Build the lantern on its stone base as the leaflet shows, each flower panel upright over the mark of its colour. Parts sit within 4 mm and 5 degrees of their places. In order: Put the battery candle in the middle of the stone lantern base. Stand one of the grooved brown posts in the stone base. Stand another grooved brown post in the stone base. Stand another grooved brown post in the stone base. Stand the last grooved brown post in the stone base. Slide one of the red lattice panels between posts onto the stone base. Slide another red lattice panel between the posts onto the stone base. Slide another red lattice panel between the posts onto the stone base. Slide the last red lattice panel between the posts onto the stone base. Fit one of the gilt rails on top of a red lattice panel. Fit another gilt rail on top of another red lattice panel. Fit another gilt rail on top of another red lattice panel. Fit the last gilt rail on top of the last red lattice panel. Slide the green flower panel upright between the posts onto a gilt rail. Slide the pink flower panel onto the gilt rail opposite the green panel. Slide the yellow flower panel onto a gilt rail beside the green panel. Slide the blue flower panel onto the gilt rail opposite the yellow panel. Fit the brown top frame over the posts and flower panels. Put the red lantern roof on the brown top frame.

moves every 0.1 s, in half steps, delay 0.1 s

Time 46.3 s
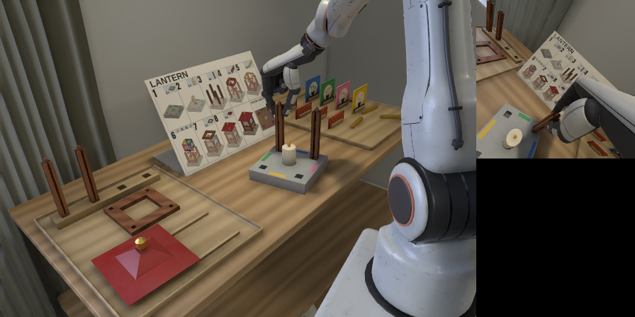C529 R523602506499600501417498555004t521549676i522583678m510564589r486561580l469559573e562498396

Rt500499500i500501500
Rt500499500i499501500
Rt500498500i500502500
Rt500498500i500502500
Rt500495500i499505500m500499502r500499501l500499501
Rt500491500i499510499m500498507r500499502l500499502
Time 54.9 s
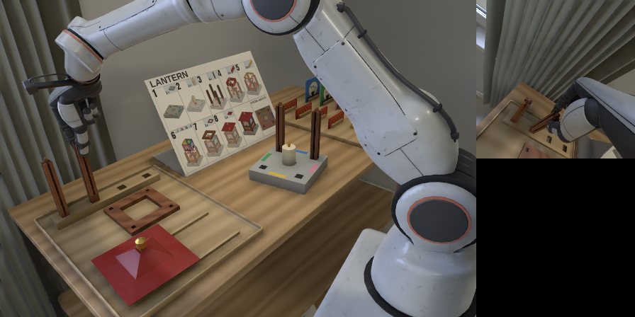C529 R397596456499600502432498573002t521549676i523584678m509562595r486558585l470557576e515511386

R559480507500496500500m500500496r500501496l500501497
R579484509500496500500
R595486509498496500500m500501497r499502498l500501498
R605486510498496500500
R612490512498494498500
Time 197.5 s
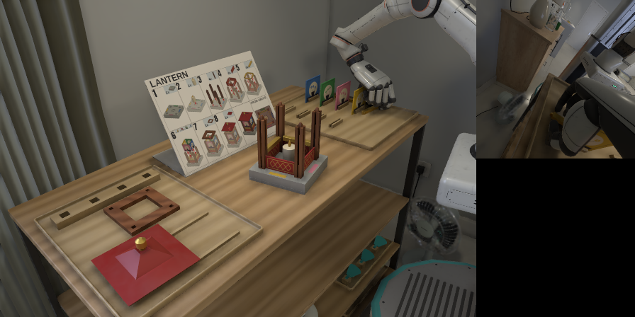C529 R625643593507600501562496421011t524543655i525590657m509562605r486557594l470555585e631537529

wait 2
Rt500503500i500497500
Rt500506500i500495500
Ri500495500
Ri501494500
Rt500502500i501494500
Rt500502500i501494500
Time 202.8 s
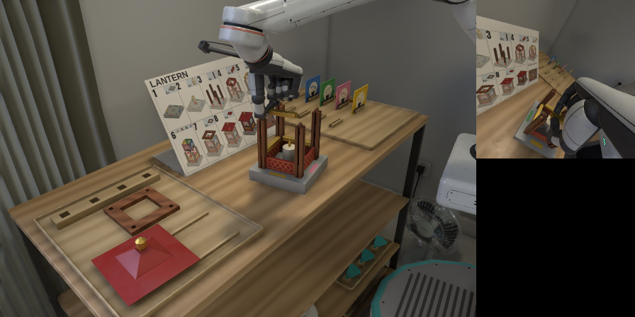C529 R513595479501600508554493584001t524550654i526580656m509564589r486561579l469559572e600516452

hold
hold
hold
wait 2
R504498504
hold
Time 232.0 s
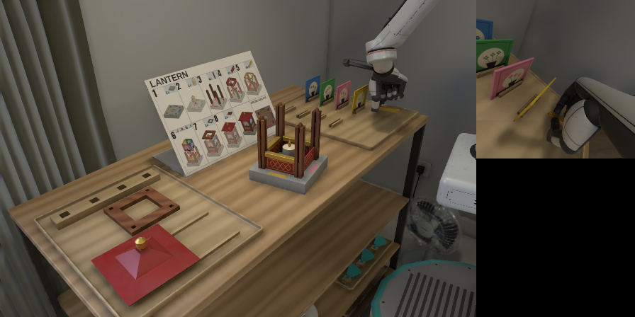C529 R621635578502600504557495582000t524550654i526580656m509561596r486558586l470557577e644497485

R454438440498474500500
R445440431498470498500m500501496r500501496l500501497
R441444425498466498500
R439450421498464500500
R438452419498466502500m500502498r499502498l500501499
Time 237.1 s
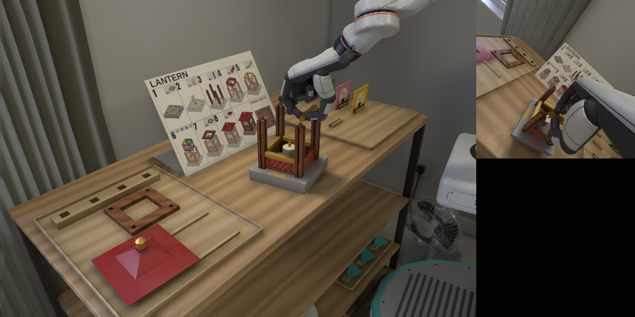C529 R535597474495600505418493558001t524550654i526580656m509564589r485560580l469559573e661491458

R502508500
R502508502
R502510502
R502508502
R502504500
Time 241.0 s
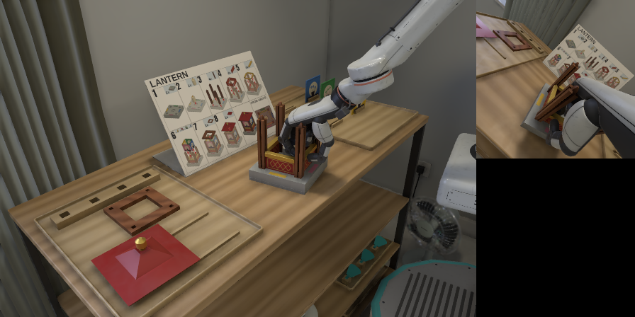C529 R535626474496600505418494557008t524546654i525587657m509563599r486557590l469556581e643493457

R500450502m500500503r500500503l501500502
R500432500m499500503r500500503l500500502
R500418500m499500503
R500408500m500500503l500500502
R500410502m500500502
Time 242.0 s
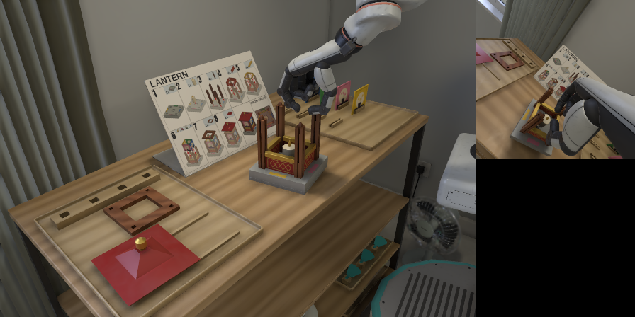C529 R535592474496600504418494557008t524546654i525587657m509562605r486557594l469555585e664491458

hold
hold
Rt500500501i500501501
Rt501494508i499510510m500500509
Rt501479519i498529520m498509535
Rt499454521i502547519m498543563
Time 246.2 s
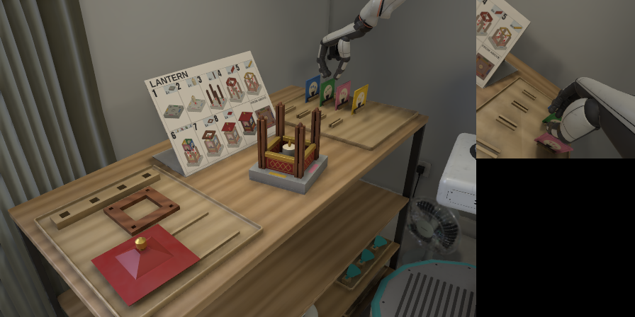C529 R581607600494600504429492570019t521546677i533587678m509587677r486557594l470556585e647500494

R502512568502502502500
R500512548
R499510528
R497504512
R498500502502502500500
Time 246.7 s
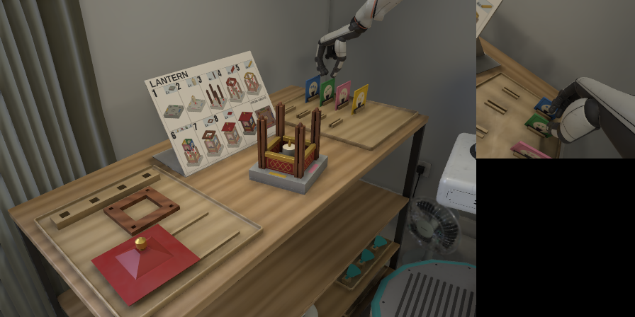C529 R582610615493600504430492571019t521546677i533587678m509587678r486557594l470555585e645505504

hold
R500498496
hold
hold
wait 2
R499496494
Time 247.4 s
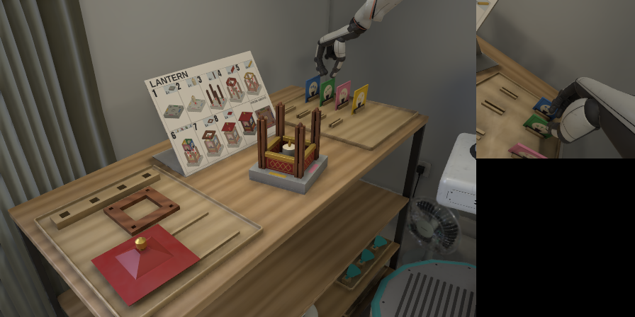C529 R582611615493600505430492571019t521546677i533587678m509587678r486557594l470555585e645506504

hold
hold
hold
R502512498
R504528496502500500500
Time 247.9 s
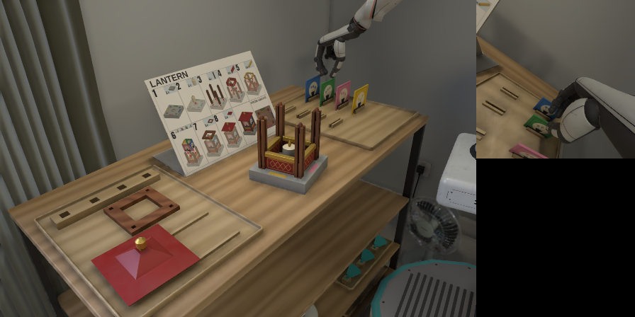C529 R582611615493600505430492571019t521546677i533587678m509587678r486557594l470555585e645506504

R504538496
R502538498
R500532498
R502522498500500500500
R502508498
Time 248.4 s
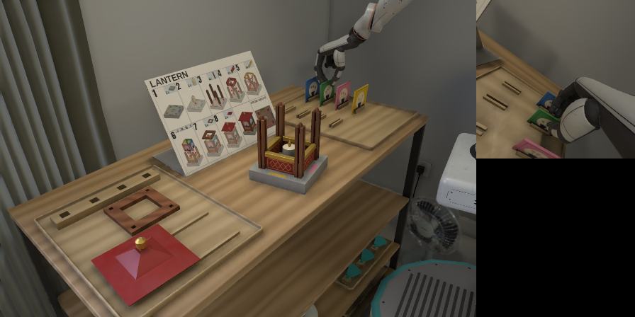C529 R582620614494600506430491571019t521546677i533587678m509587678r486557594l470555585e644508507

hold
hold
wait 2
Rt500505500i500496500m500496500
hold
Rt500505500m500496500
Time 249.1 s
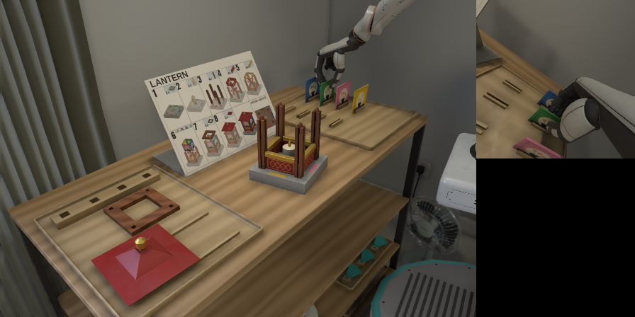C529 R582621614494600506430491571013t521550677i533584678m509584678r486557594l470555585e644508507

Rt500505500i500496500m500496500
Rt500504500i500496500m500496500
Rt500505500i500496500m500496500
Rt500505500i500496500m500496500
Rt500505500i500496500m500496500
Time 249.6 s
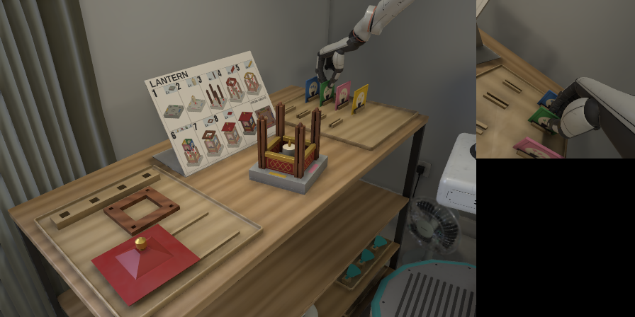C529 R582621614494600506430491571002t521555677i534579678m509579678r486557594l470555585e644508507

Rt500499500i500496500m500501500
Rt500505498i500499499m500498499
Rt501512495i499497498m500495497r500500497l501500497
Rt502520493i498494497m500492496r500500496l501501496
R500492498t502520493i498492497m499491496r500500496
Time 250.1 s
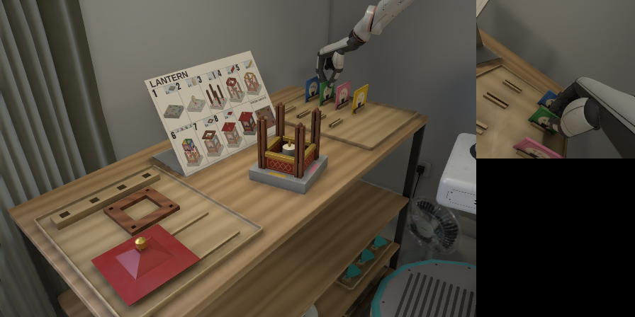C529 R582621614494600506430491571000t522557676i534578678m509578678r486557592l470556583e644508507

R500480498t502518494i498491497r500500496l501501496
R500462496r500500496
R499448492r500501496l501501497
R490438479500498500500r500501496l500501497
R478434460
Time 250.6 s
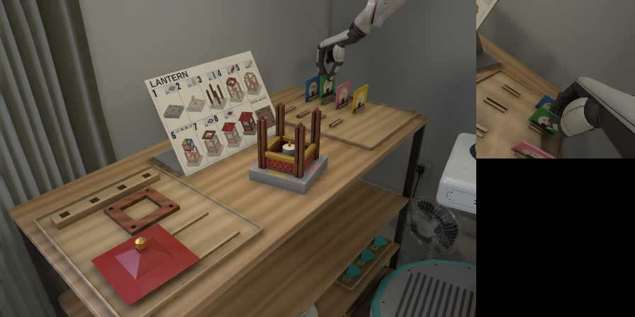C529 R581611613493600506430491571000t522558676i533578678m508578678r486558585l470558577e645504502

R468436441500496500500r499501496l500501497
R463436425
R460444417498496498500r499501497l500501497
R456448414498494498500
R456454414r500502498l500501498
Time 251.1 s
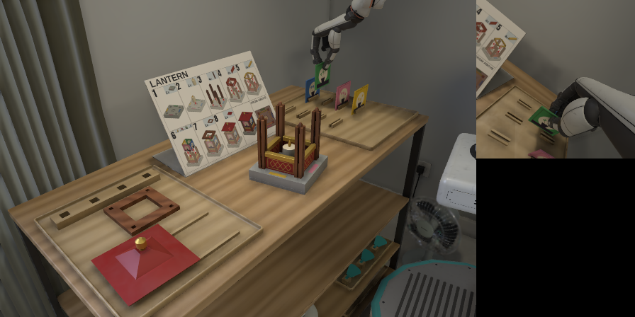C529 R571596593494600506427491568000t522558676i533578678m508578678r486559581l469559573e647497486

R454456412498496500500
R454460412498494500500
R454464412498494500500
R454466410498494500500
R454466410498494500500
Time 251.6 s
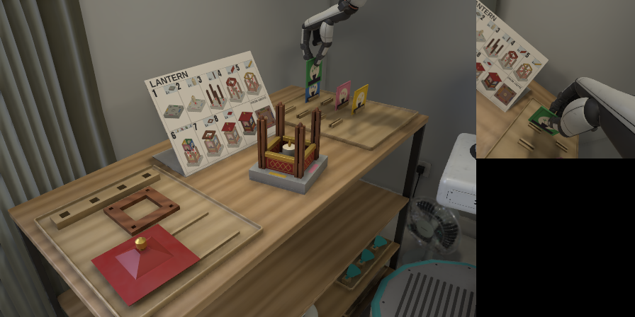C529 R558585570493600506425491565000t522558676i533578678m508578678r486560580l469560572e651492471

R454468410498494500500
R454470410498494500500
R454472410
R454472410498496500500
R451474408498494500500
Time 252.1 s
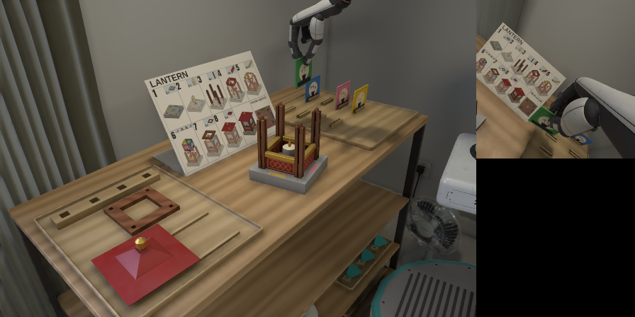C529 R546578548493600506423491563000t522558676i533578678m508578678r486560580l469560572e655491464

R454478410498494500500
R451476408498494500500
R451478406498494500500
R451482406498494500500
R454486410498494500500
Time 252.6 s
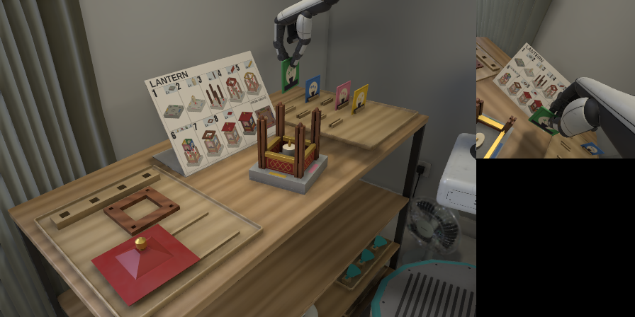C529 R530572520493600506419491558000t522558676i533578678m508578678r486560580l469560572e657491460

R456488412498494500500
R456490412496494500500
R461498421
R466504433498496502500
R475510450
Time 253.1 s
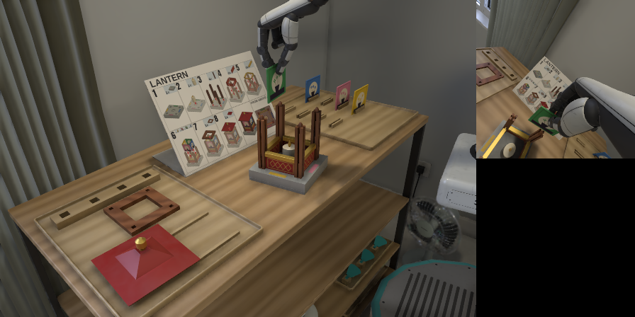C529 R519570500493600505417492556000t522558676i533578678m508578678r486560580l469560572e654491460

R485516469t501517494r500501499
R495514486498498500500
R500506496
hold
hold
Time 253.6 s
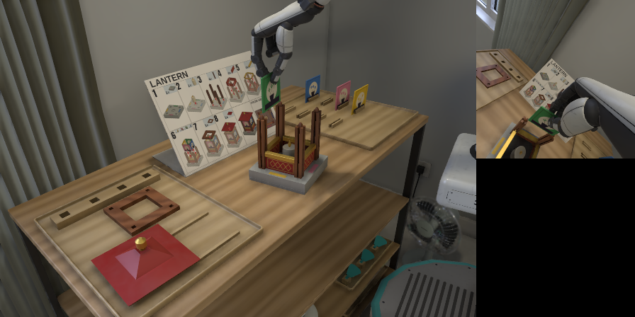C529 R516573493493600504416492554000t521558676i533578678m508578678r486561579l469560572e651491460

hold
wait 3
R504498504
hold
hold
hold
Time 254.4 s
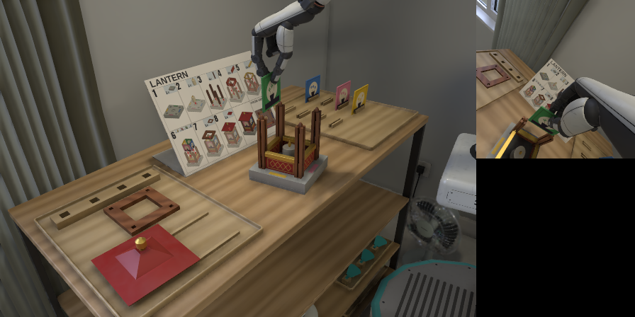C529 R516573494493600504416492554000t521558676i533578678m508578678r486561579l469560572e651491460

R502500500
R504504500500498502500
R504508500500498504500
R504508500
R502506500
R502506500
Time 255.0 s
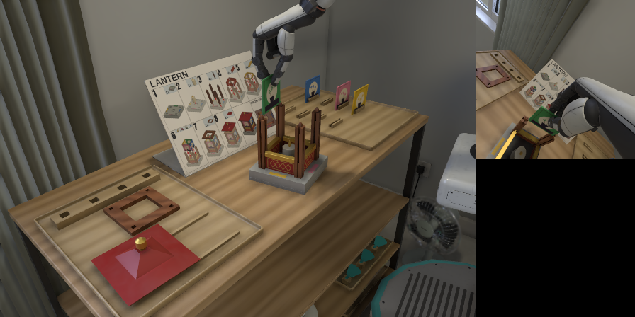C529 R516575494491600504416490553000t521558676i533578678m508578678r486561579l469560572e652491459

R502508500
R502508500
R502508500
R504508502
R504506502
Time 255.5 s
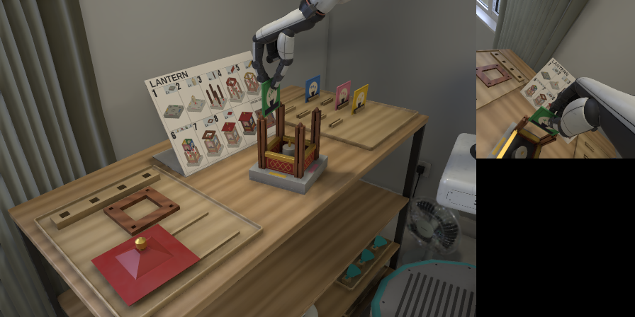C529 R516578493491600504416490553000t521558676i533578678m508578678r486561579l469560572e651491460

hold
hold
R502498500
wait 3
R502518502
R502538502
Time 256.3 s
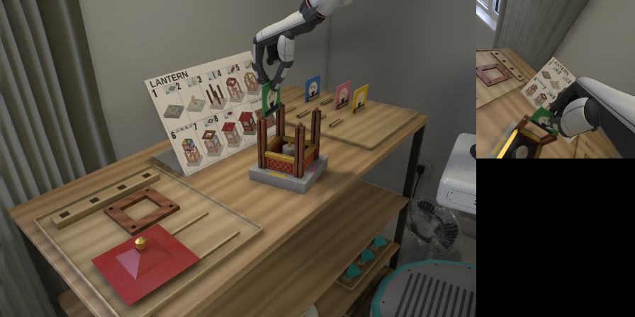C529 R516579493491600504416490553000t521558676i533578678m508578678r486561579l469560572e650492460

R502558500
R502564500
R502566502502498500500
R502558502
R504546500500500502500
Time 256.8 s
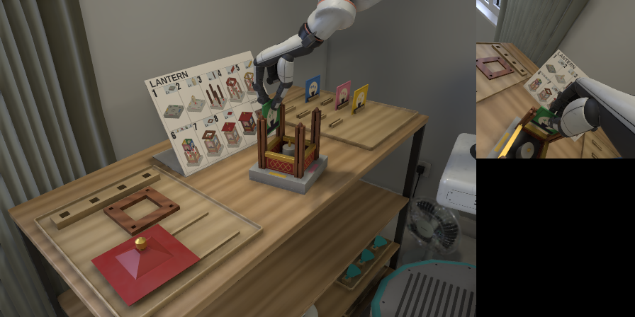C529 R516595494492600505415491552000t521558676i533578678m508578678r486561579l469560572e644493461

R502528500
R502514500
hold
hold
hold
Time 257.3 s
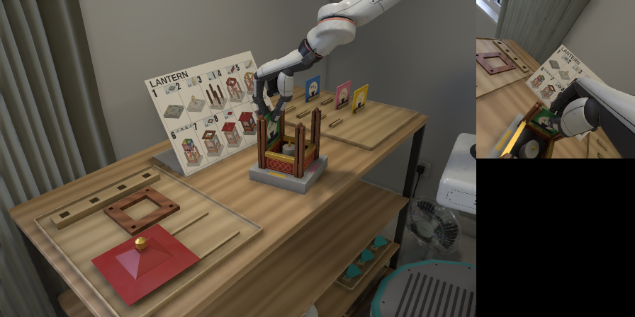C529 R516601494491599505416490553000t521558676i533578678m508578678r486561579l469560572e643493461

hold
Rt500508497i499495498m500495498
Rt500499500i500499500m500499500
Ri500501500m500501500
Rt500499500i500502500m500502500
Rt500499500i500503500m500503500
Rt500498500i500503500m500503500
Rt500491500i500508500m500508500r500498505l501498505
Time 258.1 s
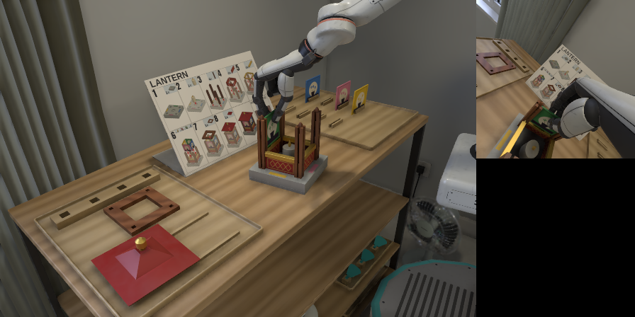C529 R516601493491599505416490553004t521555677i533580678m509580678r486561579l469560572e642493461

Ri500506500m500506500l500498504
Rr500498510l501497508
Rr500498507l500499505
R502492502r500500505l500500505
R502480502r500500503l500500502
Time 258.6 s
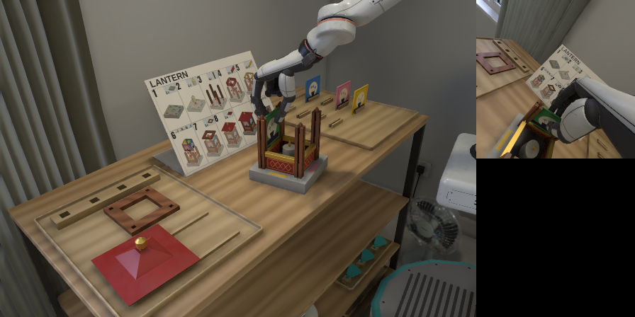C529 R516601494491599505416490553019t521546677i533587678m509587678r486558590l469557580e643493461

R504464502r500500503l501500502
R506452501l501500502
R515446511r500499502l501500502
R532450521500502500500l500499502
R552458537
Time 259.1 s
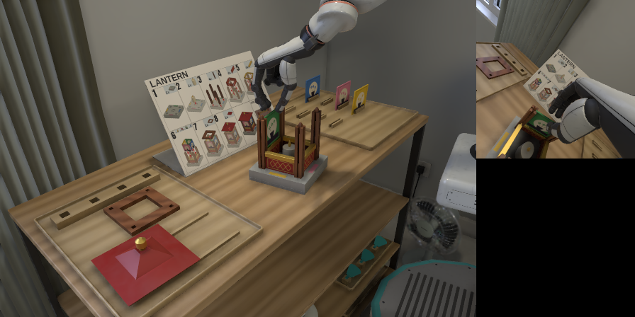C529 R518590495491599505416490553019t521546677i533587678m509587678r486557593l470557583e650492460

R569470550500504498500l500499501
R578480561500506498500
R580488565500506498500
R581496569500506498500
R579500571500506498500
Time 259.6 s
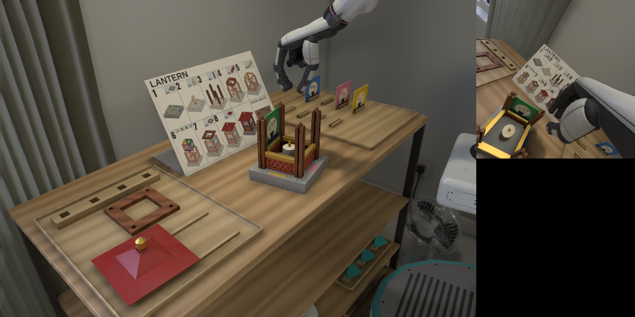C529 R537584510491599505418490556019t521546677i533587678m509587678r486557594l469555585e665491456

R577504575500506498500
R574506580500506498500
R570510580502506498500
R568512582502506498500
R564514582502506498500
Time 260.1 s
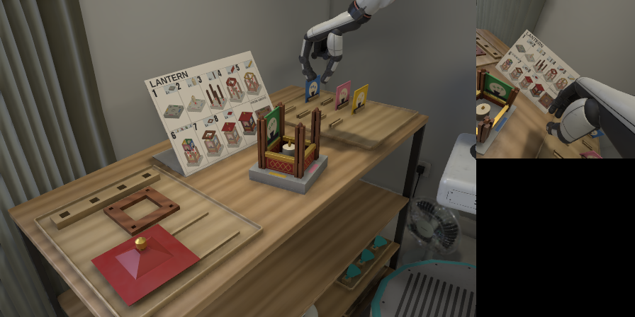C529 R555586528491600505421490560019t521546677i533587678m509587678r486557594l469555585e669491452

R562516587502506498500
R560518589502506498500
R556518589502506498500
R554520589502506498500
R552522588502506498500
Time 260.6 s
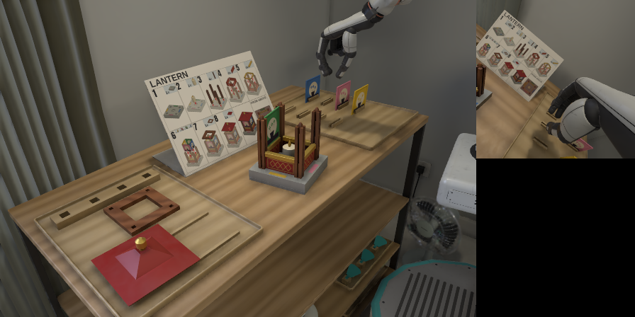C529 R573591554492600505424491564019t521546677i533587678m509587678r486557594l469555585e662491457

R549524592502506498500
R547526594502506498500
R543528592502506500500
R541528591502506500500
R537530591
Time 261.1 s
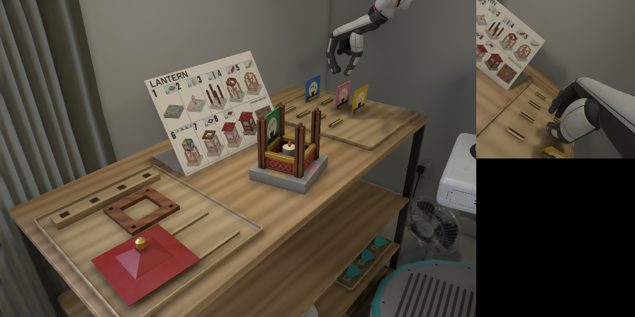C529 R585597576493600504427492568019t521546677i533587678m509587678r486557594l469555585e656492470

R532532587504504500500
R527534578504506500500
R522532564
R512530545
R506526526502502500500
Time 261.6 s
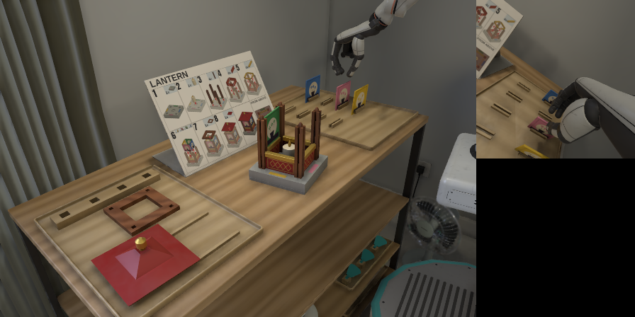C529 R594607600493600505429492570019t521546677i533587678m509587678r486557594l469555585e652498491

R503518512
hold
hold
hold
hold
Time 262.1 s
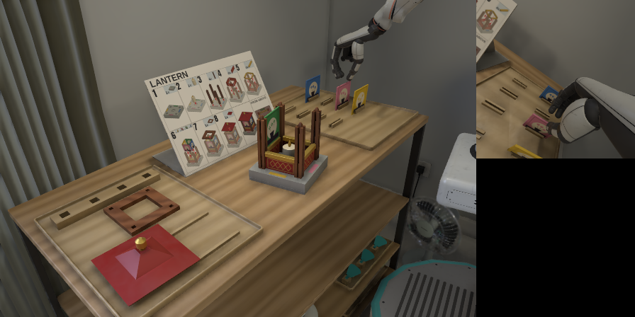C529 R595610603493600506430491571019t521546677i533587678m509587678r486557594l469555585e652499493

hold
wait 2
R498498496
hold
R500498496
hold
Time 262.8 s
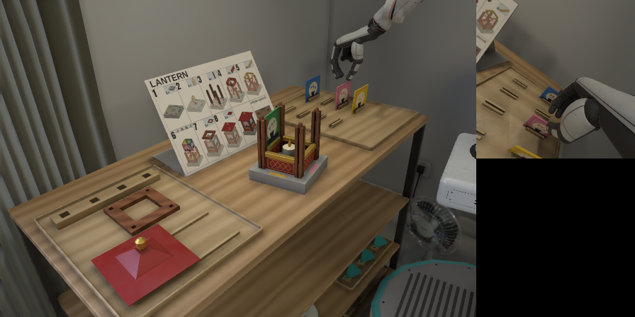C529 R595610602493600506430491571019t521546677i533587678m509587678r486557594l469555585e651498492

hold
R502514500500500498500
R502530500
R502540498
R502540498
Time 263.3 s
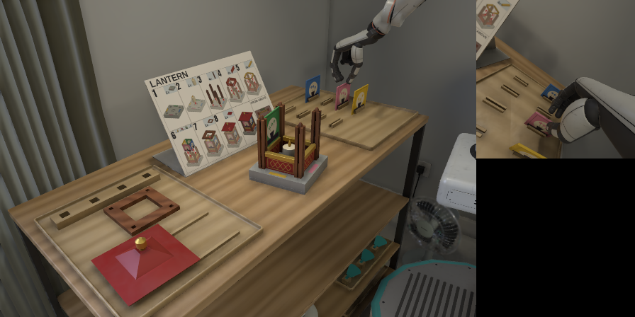C529 R595616602494600505430492571019t521546677i533587678m509587678r486557594l469555585e651500495

R502534498
R502524498
R502512498
hold
hold
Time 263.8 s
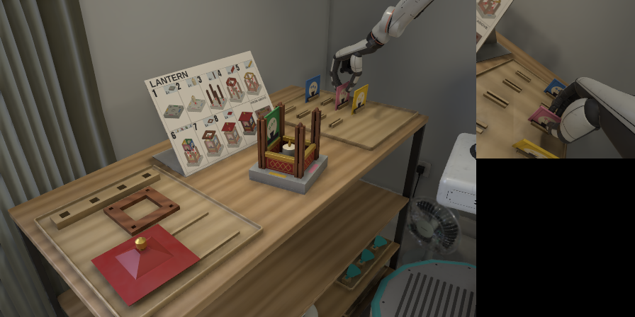C529 R595622602494600506430492571019t521546677i533587678m509587678r486557594l469555585e650501498

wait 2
Rt500505500i500496500m500495500
hold
Rt500505500i500496500m500495500
Rt500505500i500496500m500495500
Rt500504500i500496500m500495500
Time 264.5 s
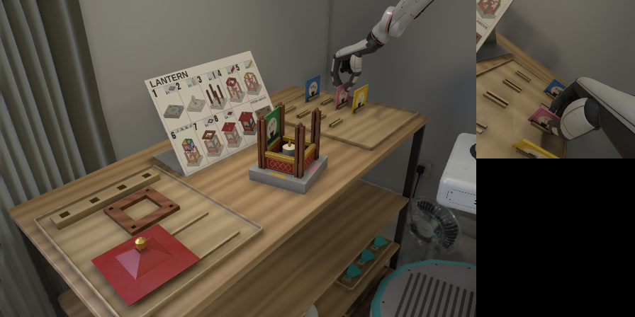C529 R595622602494600506430492571008t521552677i533582678m509581678r486557594l469555585e650501498

Rt500505500i500495500m500495500
Rt500505500i500495500m500495500
Rt500500499i500495500m500500499
Rt500502499i500499500m500498499
Rt501509497i499498499m500496498r500500498l501500498
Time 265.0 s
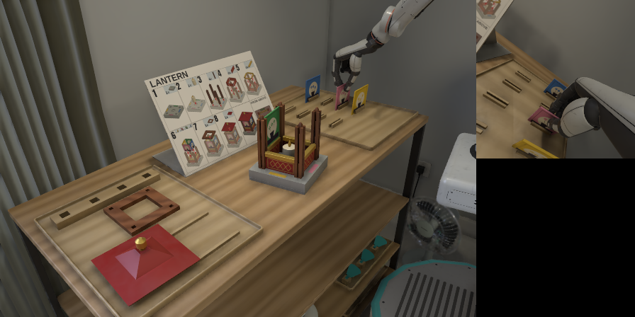C529 R595621602494600506430492571002t521554677i534576678m509577678r486557594l469555585e650501498

Rt502517495i499496498m500492497r500500496l501501496
Rt502521493i498492497m499491496r500500496
R500492498t502519493i498492496r500500496l501501496
R500480498i498491496m499490495r500500496l501501497
R500466496r500500496l501501497
